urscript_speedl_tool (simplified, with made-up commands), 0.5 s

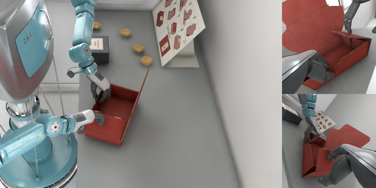R -77 1070 649, 23 96 16, 80 -28 53, 60, tips 16 9 124, 21 84 125, 4 84 125. L -58 1129 816, -7 97 -25, -96 1 29, 0, tips 14 -40 124, 19 -51 124, 5 -52 123. Base. Camera 1956, 9 79 61, 99 -11 0

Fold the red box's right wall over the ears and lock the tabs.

right: speedl(in_tool([-0.014, 0.024, 0.016, 0.06, -0.04, -0.70]), a=5)
right: rq_move(98)
right: set_thumb([0.000, 0.000, 0.000])
right: set_index([0.000, 0.000, 0.000])
right: set_middle([0.000, 0.000, 0.000])
left: speedl(in_tool([0.000, 0.000, 0.000, 0.00, 0.00, 0.00]), a=5)
left: rq_move(254)
left: set_thumb([0.000, 0.000, 0.000])
left: set_index([0.000, 0.000, 0.000])
left: set_middle([0.000, 0.000, 0.000])
set_base([0.000, 0.000, 0.000])
